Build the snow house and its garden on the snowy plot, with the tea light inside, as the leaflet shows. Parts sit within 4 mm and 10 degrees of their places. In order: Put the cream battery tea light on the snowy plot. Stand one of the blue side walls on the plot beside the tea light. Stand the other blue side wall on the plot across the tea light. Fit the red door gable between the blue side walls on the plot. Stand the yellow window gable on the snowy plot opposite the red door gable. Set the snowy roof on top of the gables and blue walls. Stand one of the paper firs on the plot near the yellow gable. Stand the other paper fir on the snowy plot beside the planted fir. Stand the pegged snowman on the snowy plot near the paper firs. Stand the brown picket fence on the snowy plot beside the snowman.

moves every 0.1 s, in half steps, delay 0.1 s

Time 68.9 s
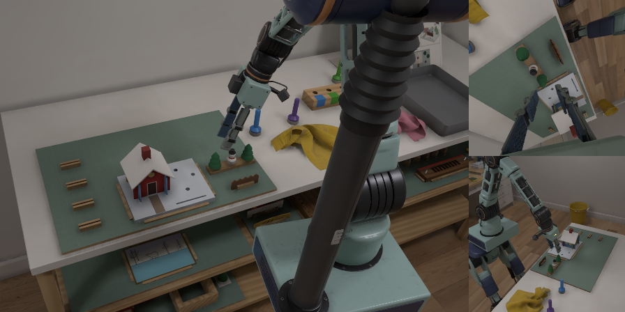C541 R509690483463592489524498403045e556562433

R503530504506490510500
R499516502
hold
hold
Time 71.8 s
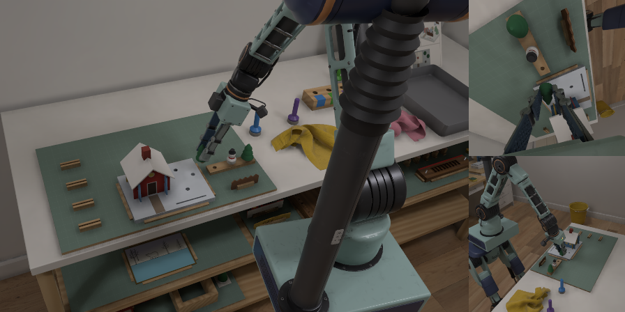C541 R490698480462592490527501404028e548567440

R426506484
R451512492e470512501
R475512497
R489510499
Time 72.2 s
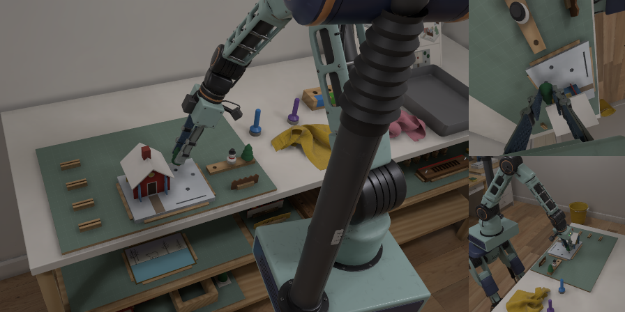C541 R478700478462592490527501404028e541570440

hold
hold
hold
R499506497
R498510495
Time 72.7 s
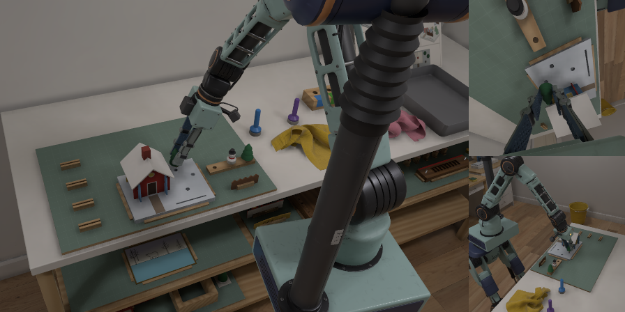C541 R477701478461592490527501404028e541570441

R500510496
R500508500
R500508500
R500506500
